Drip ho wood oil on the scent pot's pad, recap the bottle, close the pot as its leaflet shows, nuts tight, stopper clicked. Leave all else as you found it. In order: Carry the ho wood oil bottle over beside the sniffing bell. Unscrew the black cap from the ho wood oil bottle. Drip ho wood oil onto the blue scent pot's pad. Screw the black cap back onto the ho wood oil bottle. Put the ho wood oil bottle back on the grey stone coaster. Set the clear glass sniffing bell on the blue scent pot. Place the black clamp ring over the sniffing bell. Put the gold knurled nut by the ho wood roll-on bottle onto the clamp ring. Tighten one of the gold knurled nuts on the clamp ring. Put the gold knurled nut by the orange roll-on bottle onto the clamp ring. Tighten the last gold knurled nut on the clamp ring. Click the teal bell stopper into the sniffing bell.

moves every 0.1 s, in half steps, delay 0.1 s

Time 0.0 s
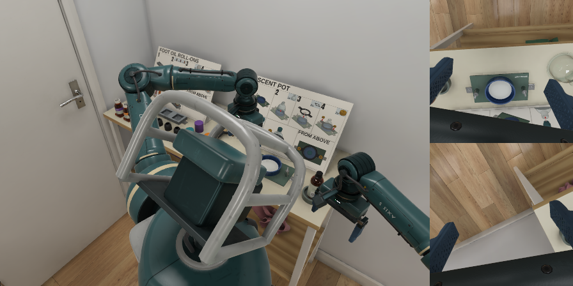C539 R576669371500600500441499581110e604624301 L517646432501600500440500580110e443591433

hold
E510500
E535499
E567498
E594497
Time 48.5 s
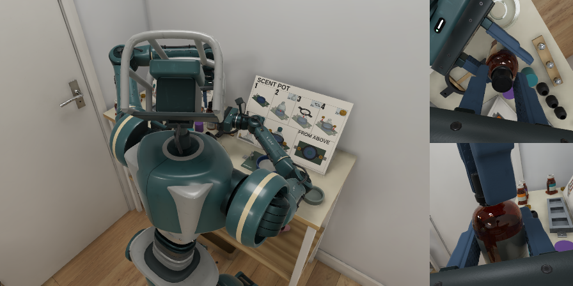C539 R484665503407500538538500593044e561675412 L491654499499600499400499491027e416601494

hold
L500500500500508500500
L500500500500546498500
L500500500502586498500
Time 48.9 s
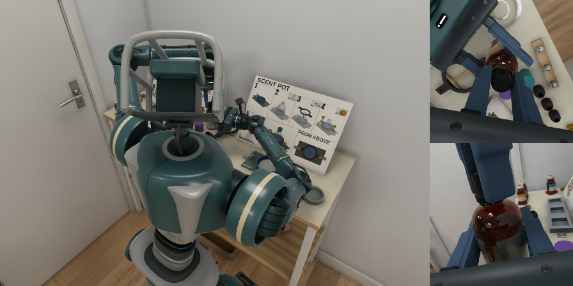C539 R484665503407499538538500593044e561675412 L491653499499600499400499495024e416601494

L500500500502604498500e500512506
L502500500500606498500
L500500500500606498500
L500500500502608496500e498516506
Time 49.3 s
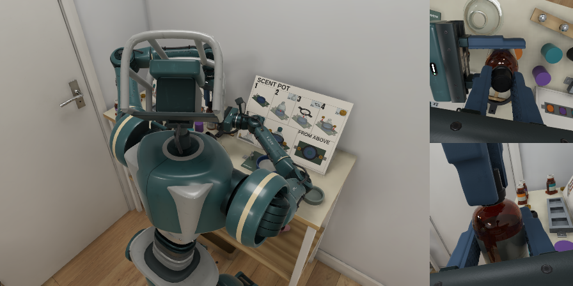C539 R484665503407500538538500593044e561675412 L492654499499600499426499567024e416604495

L500500500502606496500
L500500500500606498500e500510504
L500500500500608498500
L500500500500608498500
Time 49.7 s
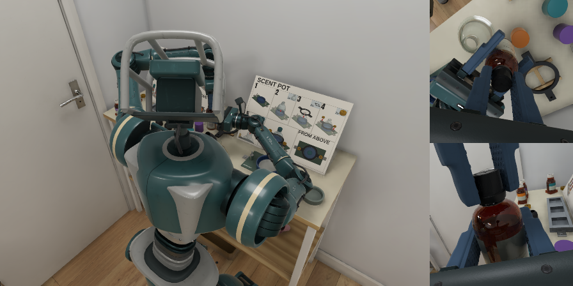C539 R484665503407500538538500593044e561675412 L492654499499600500499500600024e416607497

L500500500500606498500e498510504
L500500502500606496500
L500500500500608498500
L498500500500606498500e500512504
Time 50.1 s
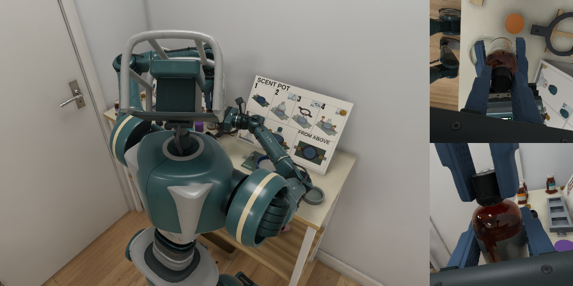C539 R484665503407500538538500593044e561675412 L492654499500600500573500568024e416610498

L500500500500606498500
L500500500500608498500e500506502
R500500498 L500500502500606498500
L500500502500608498500
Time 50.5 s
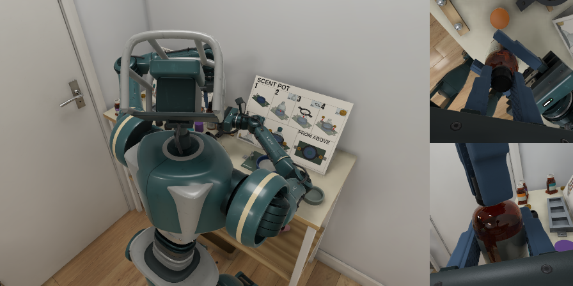C539 R484665503407500538538500593044e561675412 L492654499499600500600501494024e417612499

L500500502502608498500
L500500500502602498500e500508502
Re504494502 L500500500500564498500
hold
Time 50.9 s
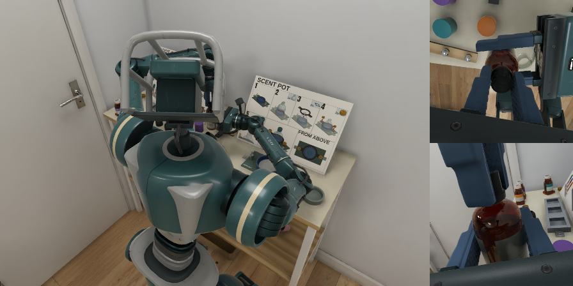C539 R484665503408499540540500592044e561675412 L491654499499600500570500429024e417615499

L500500500500508500500
hold
R498498498500496500526
hold
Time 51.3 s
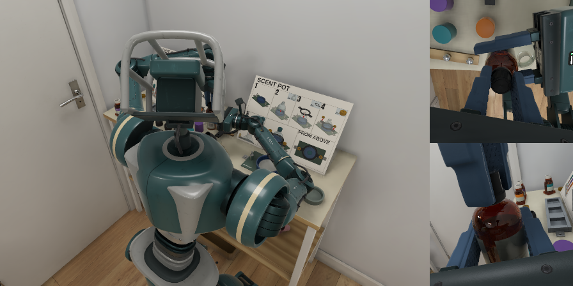C539 R484665503408500539539500592044e562674412 L492654499500600500567500426024e417615499

R500500500500496500500
hold
hold
hold
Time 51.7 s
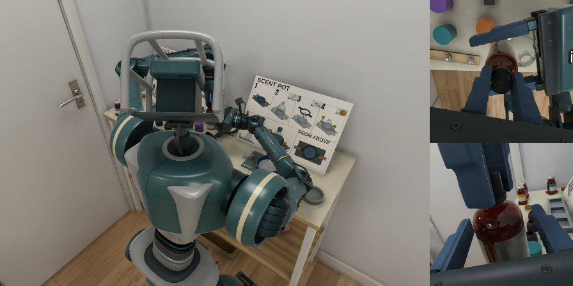C539 R484665503407499538538500593070e561674412 L492654499500600500566500425024e417615499

R506500498
R535500486
R565500475
R577500468
